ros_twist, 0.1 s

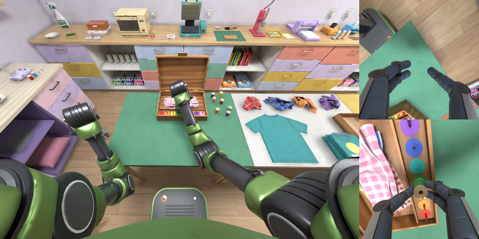R 642 4 890, -5 0 -100, -100 8 5, 16, tips 0 -16 144, 12 17 146, -12 17 146. L 414 403 962, 0 0 -100, 67 74 0, 33, tips 0 26 145, 12 -25 146, -12 -24 146. Base. Head 0 55. Camera 106 1 1533, 57 0 -82, 0 -100 0

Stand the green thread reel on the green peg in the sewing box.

right_twist: {linear: {x: 0.000, y: 0.000, z: -0.025}, angular: {x: 0.00, y: 0.00, z: 0.00}}
right_gripper: {position: 0.001}
right_thumb: {thumb_x: 0.000, thumb_y: 0.000, thumb_z: 0.000}
right_index: {index_x: 0.000, index_y: 0.000, index_z: 0.000}
right_middle: {middle_x: 0.000, middle_y: 0.000, middle_z: 0.000}
left_twist: {linear: {x: 0.000, y: 0.000, z: 0.000}, angular: {x: 0.00, y: 0.00, z: 0.00}}
left_gripper: {position: 0.033}
left_thumb: {thumb_x: 0.000, thumb_y: 0.000, thumb_z: 0.000}
left_index: {index_x: 0.000, index_y: 0.000, index_z: 0.000}
left_middle: {middle_x: 0.000, middle_y: 0.000, middle_z: 0.000}
cmd_vel: {linear: {x: 0.000, y: 0.000}, angular: {z: 0.00}}
head: {pan: 0.00, tilt: 0.00}
